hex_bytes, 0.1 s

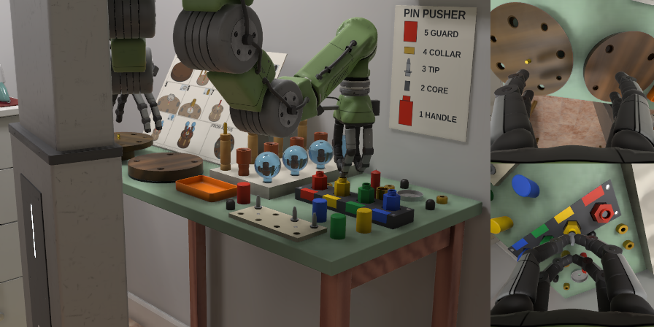R 218 363 1374, 0 100 0, -21 0 98, 3, tips 18 -9 147, 18 10 146, -18 6 145, -18 -6 146. L -283 339 1710, 0 100 0, 77 0 -64, 126, tips 18 74 147, 18 -74 147, -18 -74 147, -18 74 147. Base. Camera 448, 0 25 97, 100 0 0

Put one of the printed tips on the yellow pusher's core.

8017FB81A800800800FFF800800800800800800800800800800800800800800800800800800000800800800800800800800800800800800800800800800
